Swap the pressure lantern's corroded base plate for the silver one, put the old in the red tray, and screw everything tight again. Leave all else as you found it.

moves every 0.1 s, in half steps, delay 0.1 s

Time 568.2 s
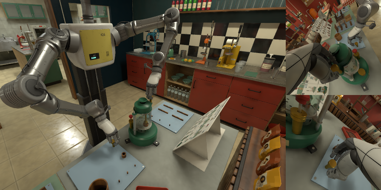C529 R454660398500600500574500433039t514523634i526578635m507578635r489543571e391556360 L513604436501600500543500590020t516468634i526432635m506432635r489454561e550496518

L501498502501606502500t500486496m501507498e488510441
L498498501501606502500t500486496
L498498501501606502500t500487496e483532425
L498498501502608499500t500486496
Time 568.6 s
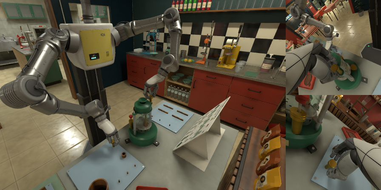C529 R454660398500600500574500433039t514523634i526578635m507578635r489543571e391556360 L513603435500600499595500532020t516468634i526432635m507432635r489453560e547497507

L498498501502606499500t500486496e473538420
L498498501502604499500t500487496
L500498503502606499500t500486496
L497500502503606498500t500486496
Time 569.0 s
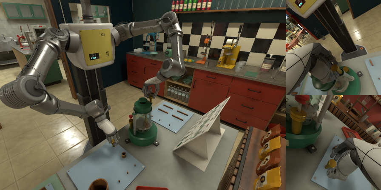C529 R454660398500600500574500433039t514523634i526578635m507578635r489543571e391556360 L513604435499600498588500453020t516468634i526432635m507432635r489453560e542503492

L497498502503604498500t500486496
L497498502502606499500t500486496
L497498502500606497500t500486496e445482439
L497498502500606497500t500486496
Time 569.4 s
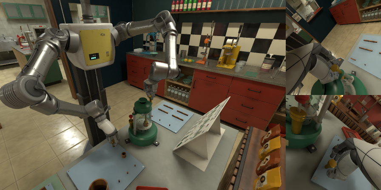C529 R454660397500600500575500433039t514523634i526578635m507578635r489543571e391556360 L513604435499600499526500404020t516468634i526432635m507432635r489453560e532502476

L497498502500606497500t500486496e451468459
L498498504500606497500t500485496
L498498504499606498500t499486496
L498498504500606500500t499485496e467456487
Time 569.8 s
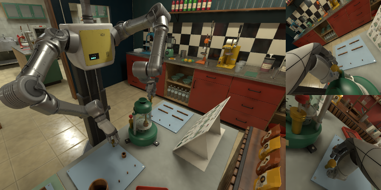C529 R453660398500600500575500433039t514523634i526578635m507578635r489543571e391556360 L513604435500600500448500414020t516468634i526433635m507432635r489453560e522494468

L498498504500578500500t499485496
L498498504500534497500t499485496
Lt499485496
Lt499485496
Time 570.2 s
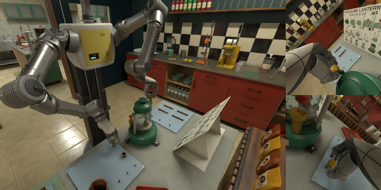C529 R453660398500600500575500433039t514523634i526578635m507578635r489543571e392556360 L513604435500600500416500446020t515468634i526432635m507432635r489453560e517487467

L498498504t499486496i499506498m500506498
L498498504498494501500t500493498i499503499m500503499
L498498504498486501500t500501500i499500500m500501500
L498498504500468500500i500499500m500499500
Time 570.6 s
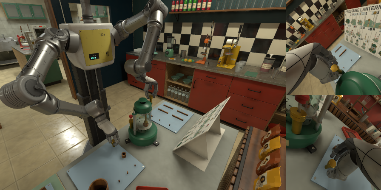C529 R454660398500600500575500433039t514523634i526578635m507578635r489543571e391556360 L512604435500600500418500443021t515468634i526432635m507432635r489453560e517487467

L500500503500448500500t500501500
L500500503500428500500i500499500m500499500
L500500503498410501500t500501500i500499500m500499500
L501500502498400501500t499503500i500496500m500496500e532544516
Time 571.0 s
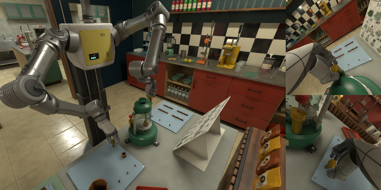C529 R453660398500600500575500433039t514523634i526578635m507578635r489543571e391556360 L512603435501600500451500413024t515470634i526430636m507430635r489453560e520492467

L502500503500396503500
L501500504500396503500t500502500i500497500r500501502
L501498504498398501500m500498500r500502505
L501498504498398501500r500501506e546522550
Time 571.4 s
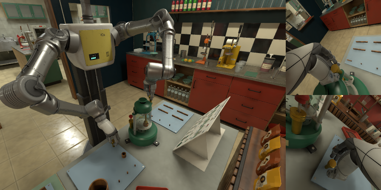C529 R454660398500600500575500433039t514523634i526578635m507578635r489543571e391556360 L512604435500600500536500407031t515473634i526426636m507426635r489454562e531502475

L501498504498396501500r500501506
L501500504498396501500r500501505
L501498504498396501500r500502504
L501498504498396501500r500501503
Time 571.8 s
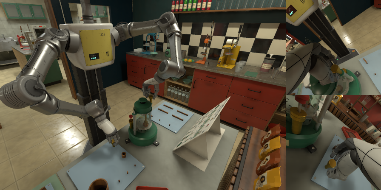C529 R454660398500600500575500433039t514523634i526578635m507578635r489543571e391556360 L512604435501600501587500451031t515473634i526426636m507425636r489455569e539504485

L501498504497398502500e540496585
L501498504496396501500r500500501
L499498506497396500500
L499498506497396500500
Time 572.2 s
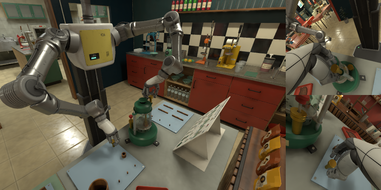C529 R454660398500600500575500433039t514523634i526578635m507578635r489543571e391556360 L513604435501600501596499528031t515473634i526426636m507425636r489456571e547502503

L498498504496396501500
L498496504496396501500
L497496502497396500500
L497496502499398498500
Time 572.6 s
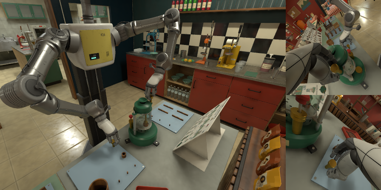C529 R454660398500600500574500433039t514523634i526578635m507578635r489543571e391556360 L513604436499600501547500588031t515473634i526426636m507425635r489456571e550497517

L496496501499398498500e496498485
L496498501499396498500e506534485
L496500505500398497500
L498500507499398496500
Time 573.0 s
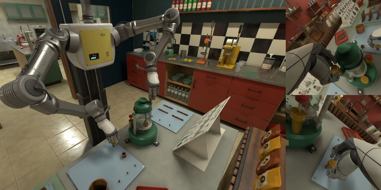C529 R454660398500600500574500433039t514523634i526578635m507578635r489543571e391556360 L513604435498600500471499596031t515473634i526426636m507425635r489456571e550497515

L498498504499396496500e477524414
L496498501502396496500
L494496499502398496500e461514404
L494496502502426496500
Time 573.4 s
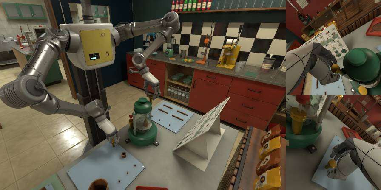C529 R454660398500600500575500433039t514523634i526578635m507578635r489543571e391556360 L513604436498600499412498547031t515473634i526426636m507425635r489456571e546503500

L497496502502468496500
hold
hold
Li500501500m500501500
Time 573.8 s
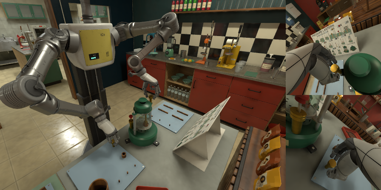C529 R454660398500600500575500433039t514523634i526578635m507578635r489543571e391556360 L512604436500600500403500524031t515473634i526426636m507425635r489456571e542504491

Lt500497500i500505500m500504500
Lt501496501i500506500m500505500
Li500506500m500505500
Lt501496500i500501500m500506500
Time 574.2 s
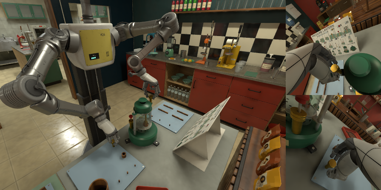C529 R454660398500600500575500433039t514523634i526578635m507578635r489543571e391556360 L512604435500600500403500525025t515470634i526430636m507429636r489456571e542504491

Lt501494500m500501500
Lt501494499i499505499m500502499
Lt501488497i499508498m499505497r500500497
Lt501488496i499509498m499507497
L500498503500512500500t501486496i499510497m500508497r500500497
L500498503500534500500t501486496r500500497
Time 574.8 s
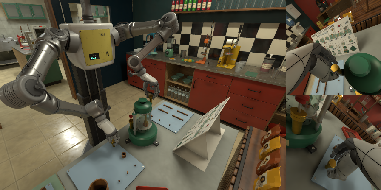C529 R454660398500600500575500433039t514523634i526578635m507578635r489543571e391556360 L512604435500600500403500525021t515468635i526431636m506431635r489456569e542504491

L500498503500562500500t501486496r500500497e522490549
L498498504498588501500t501485496i498509498r500500497e528486572
L499498506498602501500t501483495m499508497r500499497e531484590
L501498504498606501500t502481494i498510497m499509497r500499497
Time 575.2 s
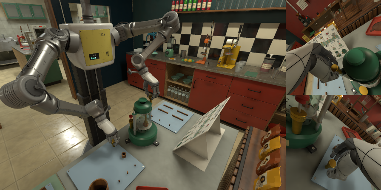C529 R454660398500600500575500433039t514523634i526578635m507578635r489543571e391556360 L512604435500600501423500564020t515468634i527433636m507431635r489456565e546502501

L501498504498608501500t501481495r500499497e520484585
L501498504498608501500t501481494r500499497
L500498503498606501500t501482495
L500498503500606503500t501482495r500499499
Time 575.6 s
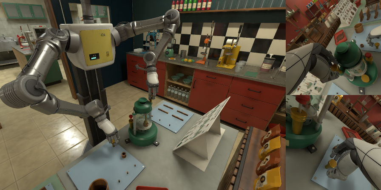C529 R454660398500600500574500433039t514523634i526578635m507578635r489543571e391556360 L512604435501600500494500600019t516467634i527433636m506432635r489455562e550498517

L501498502500606503500t501482495r500499499
L501498502501606502500t501482495e491504456
L500498503501606502500t501482495
L498500501501606502500t501482495
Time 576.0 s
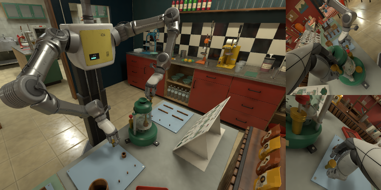C529 R454660398500600500574500433039t514523634i526578635m507578635r489543571e391556360 L513604436501600499568500574019t516467635i527433636m506432635r489454560e549496515

L498498501501606502500t501482494
L498498501502606499500t501482494i497510497e474530414
L498500501502606499500t501482494
L498498501502606499500t501482495
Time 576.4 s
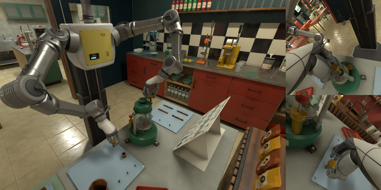C529 R454660398500600500574500433039t514523634i526578635m507578635r489543571e391556360 L513604436500600499600500502019t516467634i527433636m506432636r489454560e546500500

L498498501502606499500t500482495
L496500501502606499500t500482495
L496500501500606497500t500482494e452510428
L497498502500606497500t500481494m501508497
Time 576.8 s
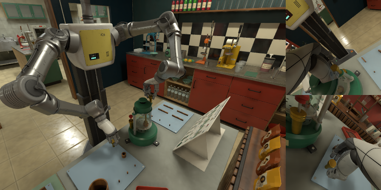C529 R454660398500600500575500433039t514523634i526578635m507578635r489543571e391556360 L513604435499600499563500422019t515468635i526433636m506432635r489454560e535503480

L497498502500606497500t500481494
L497498502502606496500t500481494
L497498502502608496500t500481494
L497498502502608499500t500481494
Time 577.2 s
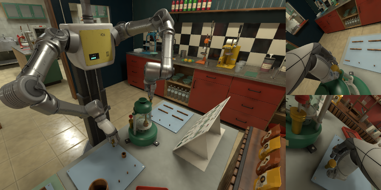C529 R454660398500600500575500433039t514523634i526578635m507578635r489543571e391556360 L513604435500600499497499400019t515468635i526433636m507432635r489454560e527500472

L495498504500606500500t500481494e464460480
L496498505500606500500t500481494
L496498505502578499500t500481494
L495498504500534497500t500481494
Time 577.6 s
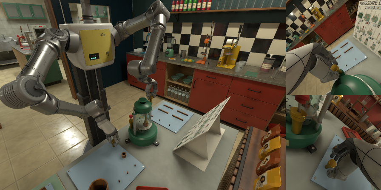C529 R454660398500600500575500433039t514523634i526578635m507578635r489543571e391556360 L513604435499600500425499434019t515468635i526433636m507432635r489454560e520490468

Lt499481494
Lt499481494
Lt499482495i499509497
L498498504498494501500t499491498i499504499m500504499
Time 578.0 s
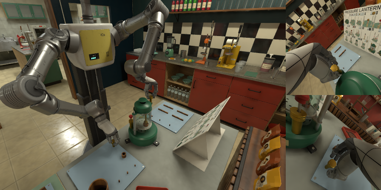C529 R454660398500600500575500433039t514523634i526578635m507578635r489543571e391556360 L513604435501600500416500446019t515468634i526433636m507432635r489454560e519489468

L498498504498486501500t500501500i499500500m500501500
L498498504500468500500i499499500m500499500
L498500504500448500500
L500500503498428501500t500500499i500500499m500499500e516534501
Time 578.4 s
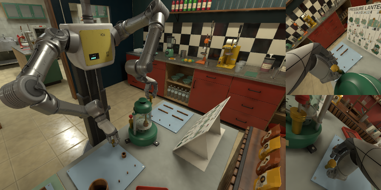C529 R454660398500600500575500433039t514523634i526578635m507578635r489543571e391556360 L513604435500600500424500435023t515470635i526431636m507431636r489454560e520490468

L501500502498410501500t500501500i500499500m500499500
L500500503501402502500t499505500i500495500m500495500r500501501
L501500504500398503500i500493499m500495499r500502505
L502500503498398501500t500502500i500495499r500501507
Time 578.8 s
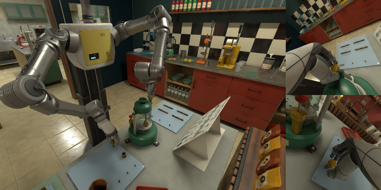C529 R453660398500600500575500433039t514523634i526578635m507578635r489543571e391556360 L512604435500600500478500402027t515471634i526429636m507429636r489454560e525498470

L502498503498398501500i500499500m500499500r500500507e542528541
L501498504498398501500r500501506
L499498506498396501500
L501500504498398501500r500501503
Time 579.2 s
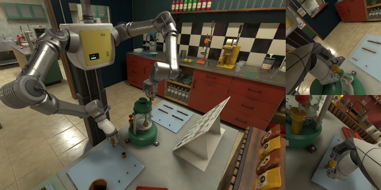C529 R454660398500600500575500433039t514523634i526578635m507578635r489543571e391556360 L513604435501600500554500416033t515474634i526425636m507425636r489455568e534504479

L502500506498398501500
L499498506497396502500e545498584
L499498506497396502500
L499496506497398500500
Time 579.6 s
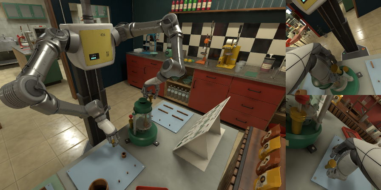C529 R454660398500600500575500433039t514523634i526578635m507578635r489543571e391556360 L513604435500600501599500489032t515473634i526425636m507425636r489456571e546504500

L498498504497398500500
L498498504496398501500
L498496504496396501500
L497496502497396500500
